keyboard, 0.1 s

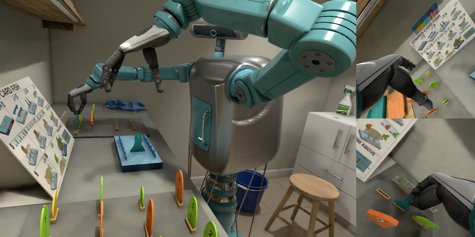R -451 305 1028, -6 100 -2, -96 -6 -28, 0, tips 15 38 124, 24 52 126, 7 53 125. L -92 81 516, 0 100 0, 96 0 29, 96, tips 15 12 123, 21 -106 124, 4 -106 125. Base. Camera 399, 3 28 96, 100 -9 0

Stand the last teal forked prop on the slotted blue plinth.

R> d1 r2
